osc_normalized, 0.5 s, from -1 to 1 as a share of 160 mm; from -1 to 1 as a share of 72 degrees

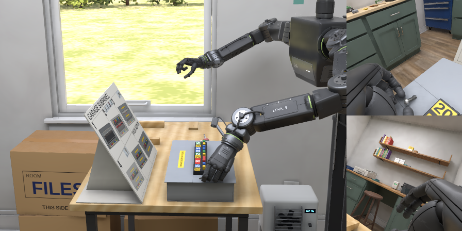R 503 -470 190, 61 43 -67, 74 0 67, 24, tips 12 21 104, 20 57 105, 5 57 105, -8 34 55, -18 33 50. L 591 446 62, 38 -22 -90, -49 -87 0, 8, tips 15 -25 90, 15 -54 91, 5 -37 62, -8 -34 55, -18 -33 50. Base. Camera 861 1698 619, -14 -95 -27, -99 15 -1

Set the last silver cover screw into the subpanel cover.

[0.000, 0.000, 0.000, 0.000, 0.000, 0.000, 0.41, 0.000, 0.000, 0.000, 0.000, 0.000, 0.000, 0.000, 0.000, 0.000, 0.000, 0.000, 0.000, 0.000, 0.000, 0.000, 0.006, -0.006, -0.001, 0.000, 0.000, 0.000, 0.84, -0.008, -0.019, 0.003, -0.001, 0.016, 0.001, 0.000, 0.000, 0.000, 0.000, 0.000, 0.000, 0.000, 0.000, 0.000, 0.000, 0.000, 0.000]
